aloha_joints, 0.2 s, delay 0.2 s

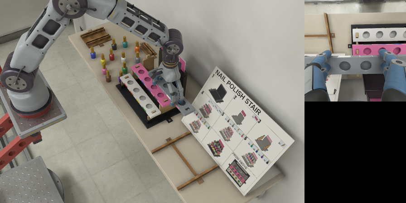R joints 32 33 93 -2 57 -121, 746 -318 170, -5 0 -100, 1 100 -1, 117, tips 19 -66 147, 18 66 146, -18 74 144, -18 -74 144. Torso joints 453. Base. Camera 186 -1072 1215, 35 54 -77, 84 -54 1
[0.567, 0.567, 1.628, -0.039, 0.990, -2.105, 0.93, 0.019, -0.066, 0.147, 0.018, 0.066, 0.146, -0.018, 0.074, 0.144, -0.018, -0.074, 0.144, 0.453, 0.000, 0.000, 0.000]

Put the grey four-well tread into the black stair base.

[0.394, 0.522, 1.684, -0.021, 0.973, -1.941, 0.93, 0.019, -0.067, 0.147, 0.018, 0.067, 0.146, -0.018, 0.030, 0.149, -0.018, -0.030, 0.149, 0.453, 0.000, 0.000, 0.000]
